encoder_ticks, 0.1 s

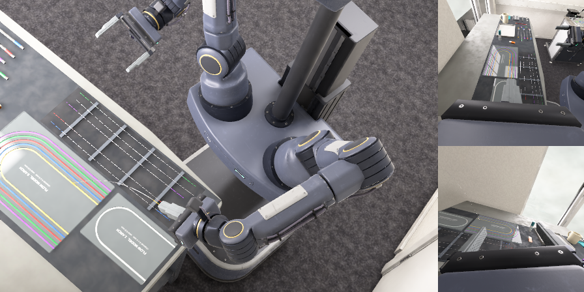R joints 72 -4 -13 145 86 84 -3, 298 -367 228, 99 12 -7, 14 -92 37, 110. L joints 2 19 6 87 34 66 91, 503 81 315, 15 -80 -58, -98 -18 0, 0. Torso joints 485. Camera 902 405 1661, -39 -24 -89, -74 66 15
2862,2006,1905,3701,3028,3005,2011,110,2066,2264,2120,3037,2440,2795,3080,0,485

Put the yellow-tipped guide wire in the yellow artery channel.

2862,2006,1905,3701,3029,3004,2011,110,2067,2268,2120,3039,2442,2791,3074,0,485
